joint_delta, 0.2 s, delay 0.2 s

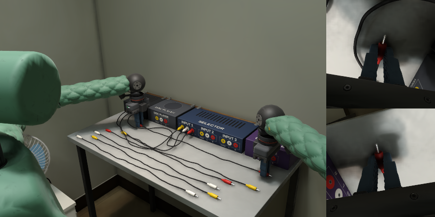R joints 90 31 -91 93 -91 88 -35, 827 -56 794, 0 1 -100, -99 -14 0, 11. L joints 73 72 -71 99 85 -93 124, 737 568 794, 0 0 -100, 99 15 0, 11. Torso joints 475. Base. Camera 17 -521 1431, 57 72 -40, 77 -64 -5

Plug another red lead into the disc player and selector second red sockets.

R509498506498509512483489 L510499508500506483483489 B500500500
